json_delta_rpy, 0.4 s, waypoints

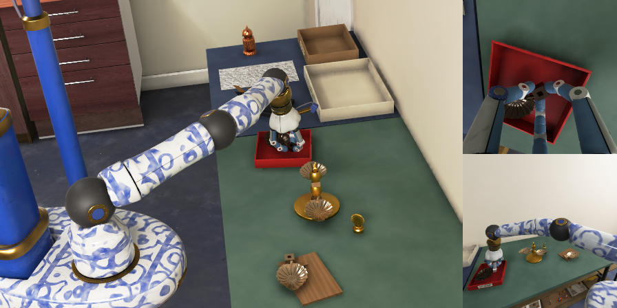R 365 630 37, 7 24 -97, -6 -97 -25, 20, tips 0 -18 146, 14 8 145, -16 10 146. Base. Camera 806 -1113 1159, -29 80 -53, 96 28 -10

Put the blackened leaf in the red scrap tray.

{"arm": {"position": {"x": 0.0, "y": -0.4, "z": -16.7}, "rotation": {"roll": 0.1, "pitch": 0.1, "yaw": 0.0}, "grip": 0.03, "thumb": {"thumb_x": 0.0, "thumb_y": 17.8, "thumb_z": -9.0}, "index": {"index_x": -18.5, "index_y": -12.0, "index_z": -11.8}, "middle": {"middle_x": 19.3, "middle_y": -13.6, "middle_z": -12.0}}, "base": {"forward": 0.1, "left": -0.1, "turn_left": 0.0}}
